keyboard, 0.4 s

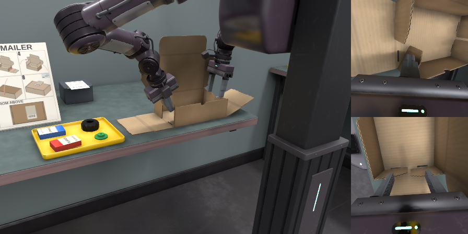R 183 361 1201, -13 99 -7, -51 -1 86, 69. L -3 386 1047, 36 88 32, 78 -47 42, 0. Base. Camera 447, 2 37 93, 100 -4 0

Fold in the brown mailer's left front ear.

R> d1 L> d43 r2 s5 k4 j1
